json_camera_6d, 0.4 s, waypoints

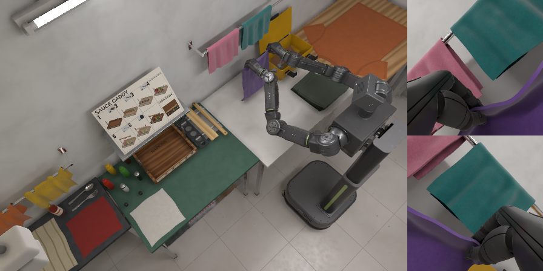R 408 -548 1916, -41 -17 90, -50 -78 -37, 0, tips 10 31 105, 14 44 106, 3 43 106, -11 39 102, -23 39 92. L 280 -446 1876, -41 -17 90, 49 78 38, 0, tips 11 -30 105, 17 -40 105, 4 -39 105, -10 -38 102, -23 -39 92. Base. Camera 1821, -10 -48 -87
{"right": {"position": [0.408, -0.548, 1.916], "rotation": [-0.768, 0.597, -0.233, -0.496, -0.784, -0.374], "gripper": 0.000, "thumb": [0.010, 0.031, 0.105], "index": [0.014, 0.044, 0.106], "middle": [0.003, 0.043, 0.106], "ring": [-0.011, 0.039, 0.102], "little": [-0.023, 0.039, 0.092]}, "left": {"position": [0.280, -0.446, 1.876], "rotation": [0.769, -0.596, 0.233, 0.494, 0.784, 0.375], "gripper": 0.000, "thumb": [0.011, -0.030, 0.105], "index": [0.017, -0.040, 0.105], "middle": [0.004, -0.039, 0.105], "ring": [-0.010, -0.038, 0.102], "little": [-0.023, -0.039, 0.092]}, "base": [0.000, 0.000, 0.000]}

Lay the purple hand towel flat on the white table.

{"right": {"position": [0.490, -0.427, 1.954], "rotation": [-0.765, 0.599, -0.237, -0.591, -0.799, -0.113], "gripper": 0.000, "thumb": [0.015, 0.057, 0.094], "index": [0.016, 0.031, 0.100], "middle": [0.004, 0.036, 0.102], "ring": [-0.011, 0.039, 0.102], "little": [-0.023, 0.039, 0.092]}, "left": {"position": [0.362, -0.325, 1.914], "rotation": [0.769, -0.596, 0.233, 0.586, 0.802, 0.116], "gripper": 0.000, "thumb": [0.015, -0.056, 0.095], "index": [0.016, -0.027, 0.098], "middle": [0.004, -0.033, 0.102], "ring": [-0.010, -0.038, 0.102], "little": [-0.023, -0.039, 0.092]}, "base": [0.000, 0.000, 0.000]}
